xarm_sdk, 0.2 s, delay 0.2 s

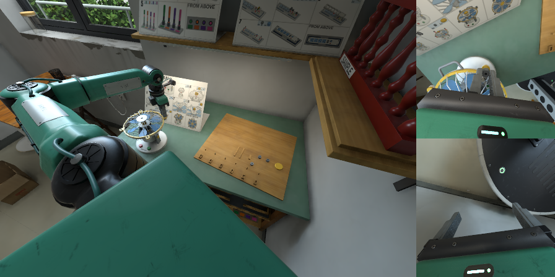R -81 -305 435, 0 1 -100, 64 77 1, 110. L 368 669 966, 0 0 -100, -13 -99 0, 15. Base. Head 46 49. Camera 104 58 1472, 46 47 -75, 72 -70 0
right.set_servo_cartesian([-81.4, -304.9, 435.0, 179.4, -0.4, 140.5])
right.set_gripper_position(850)
left.set_servo_cartesian([367.6, 669.2, 966.1, 180.0, -0.2, -7.5])
left.set_gripper_position(119)
base.move(0.0, 0.0, 0.0)
head.move(45.9, 48.6)

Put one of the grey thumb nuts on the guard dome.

right.set_servo_cartesian([-81.3, -304.9, 435.2, 179.5, -0.4, 140.5])
left.set_servo_cartesian([368.1, 668.6, 968.2, 180.0, -0.2, -7.5])
left.set_gripper_position(0)
base.move(0.1, -0.1, 0.0)
head.move(45.8, 48.6)
